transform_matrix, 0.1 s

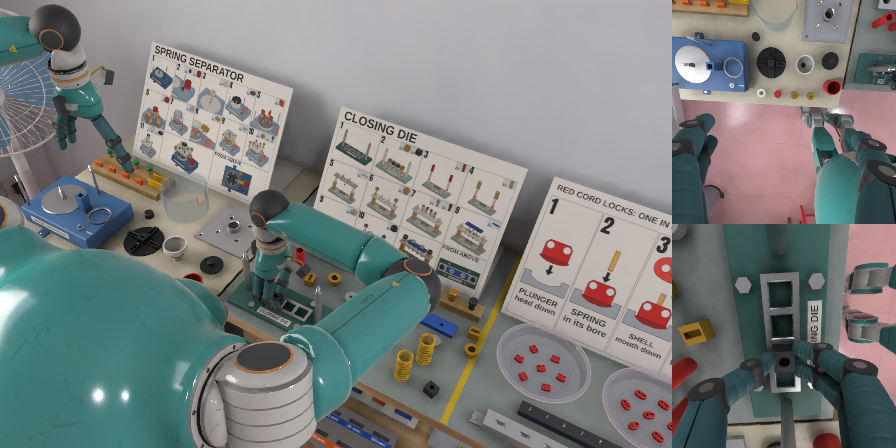R 385 -1 839, -2 -1 -100, -100 1 2, 15, tips 0 -16 145, 12 16 147, -12 16 147. L 309 320 1128, 0 0 -100, 0 -100 0, 126, tips 0 75 145, 12 -74 147, -12 -74 147. Base. Camera -233 -458 1794, 63 33 -70, 49 -87 3
right matrix: -0.006 -1.000 -0.015 0.385 -1.000 0.006 -0.012 -0.001 0.012 0.015 -1.000 0.839; gripper: 0.015; thumb: 0.000 -0.016 0.145; index: 0.012 0.016 0.147; middle: -0.012 0.016 0.147
left matrix: 1.000 0.000 0.004 0.309 0.000 -1.000 -0.002 0.320 0.004 0.002 -1.000 1.128; gripper: 0.126; thumb: 0.000 0.075 0.145; index: 0.012 -0.074 0.147; middle: -0.012 -0.074 0.147
base: 0.000 0.000 0.000

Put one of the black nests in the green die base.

right matrix: -0.006 -1.000 -0.015 0.385 -1.000 0.006 -0.012 -0.001 0.012 0.014 -1.000 0.839; gripper: 0.001; thumb: 0.000 -0.013 0.144; index: 0.012 0.013 0.146; middle: -0.012 0.013 0.146
